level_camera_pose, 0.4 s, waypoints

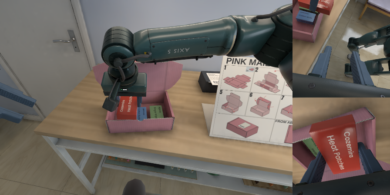R -57 296 325, -2 95 30, -100 -3 1, 57. L -261 202 204, 74 67 5, 7 0 -100, 36. Base. Head -4 40. Camera 458, 0 64 77, 100 0 0
R486574331498595530400497501057 L435551301574567505507500400036 B500500500 E500500

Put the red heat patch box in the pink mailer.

R476588347498595530400500494055
